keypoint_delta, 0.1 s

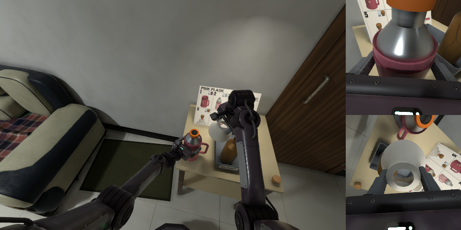R 237 540 416, 1 98 21, -43 -18 89, 62. L 114 765 457, 68 31 66, 70 0 -72, 105. Base. Camera 904, 0 74 67, 100 0 0

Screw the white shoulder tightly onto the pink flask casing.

R454504526501497494491511467 L500500500492500508508500492 B500500500
